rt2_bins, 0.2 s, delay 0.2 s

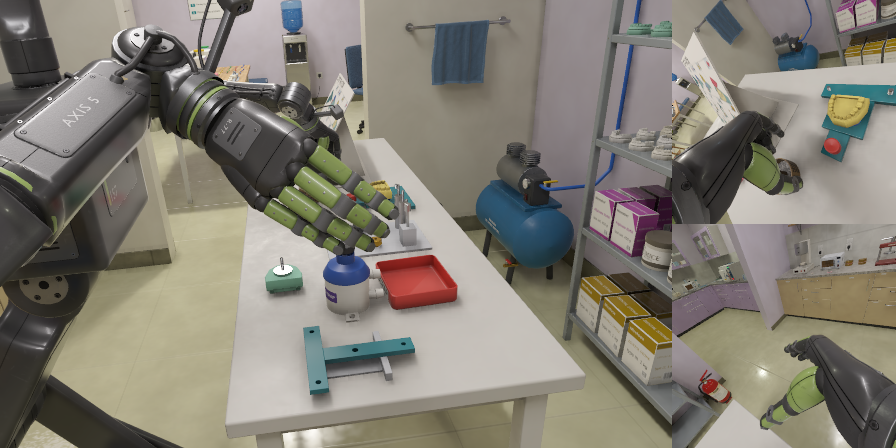R 418 -344 328, 73 18 -66, 24 -97 0, 96, tips 15 -12 123, 21 106 124, 4 106 125, -13 107 122, -28 104 102. L 470 470 95, 0 0 -100, -60 -80 0, 46, tips 15 -5 125, 15 -89 126, 6 -43 74, -10 -40 66, -21 -39 59. Base. Camera 355 -784 497, 9 91 -41, 99 -13 -6

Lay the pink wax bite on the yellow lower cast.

0 128 128 128 128 128 128 0 128 128 128 128 128 128 128 128 128 128 128 128 128 128 128 114 136 128 127 129 157 133 128 128 128 128 128 128 128 128 128 128 128 128 128 128 128 128 128 128
